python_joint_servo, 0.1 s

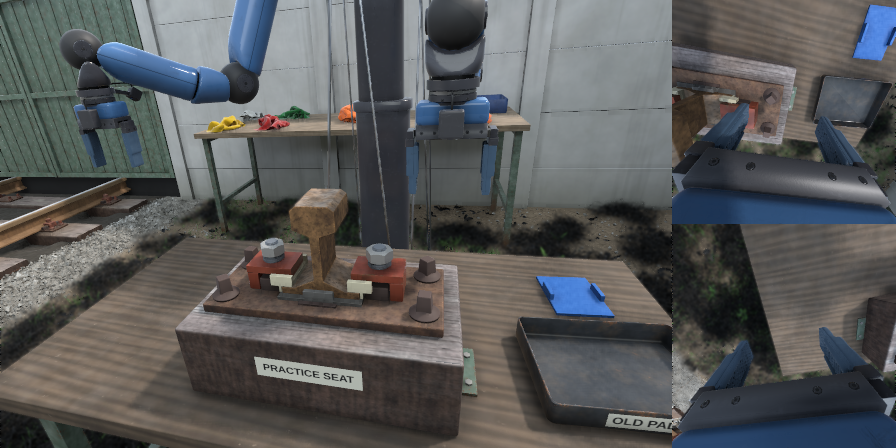R joints 41 16 97 0 -113 -41, 413 -509 314, 0 0 -100, 0 100 0, 94. L joints -2 12 100 0 -111 2, 501 198 300, 0 1 -100, 0 100 1, 94. Torso joints 845. Base. Camera 1072 192 486, -87 -27 -40, -27 96 -7
right.servo_j([0.720, 0.274, 1.699, 0.000, -1.974, -0.719])
right.gripper.move(0.094)
left.servo_j([-0.038, 0.206, 1.739, -0.004, -1.944, 0.035])
left.gripper.move(0.094)
torso.move(0.845)
base.move(0.000, 0.000, 0.000)

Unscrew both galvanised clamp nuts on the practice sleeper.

right.servo_j([0.718, 0.269, 1.708, -0.001, -1.976, -0.718])
left.servo_j([-0.034, 0.203, 1.744, -0.001, -1.944, 0.032])
